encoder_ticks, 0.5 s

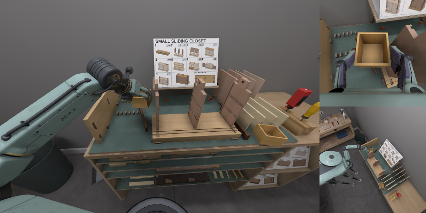R joints -84 98 57 123 -96 -71 146, 707 71 231, 68 -24 -70, -26 -96 8, 85. Torso joints 616. Base. Camera 243 -5 509, 80 -4 -60, -6 -100 0
1097,3162,2697,3450,961,1241,3714,85,616,0,0,2048

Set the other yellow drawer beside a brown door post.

1030,3154,2746,3499,1039,1231,3655,76,616,0,0,2048
